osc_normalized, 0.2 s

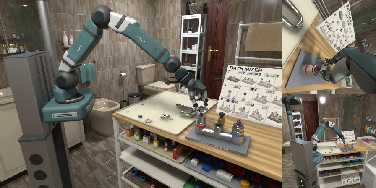R 678 -153 1023, 11 -42 -90, 95 30 -2, 12, tips 15 28 124, 15 65 125, 7 45 63. Base. Camera 358 -923 1359, 6 95 -31, 100 -8 -4

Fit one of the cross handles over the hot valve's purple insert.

[0.002, -0.001, -0.048, 0.000, 0.000, 0.000, 1.00, 0.000, 0.000, 0.000, 0.000, 0.000, 0.000, 0.000, 0.000, 0.000, 0.000, 0.000, 0.000]
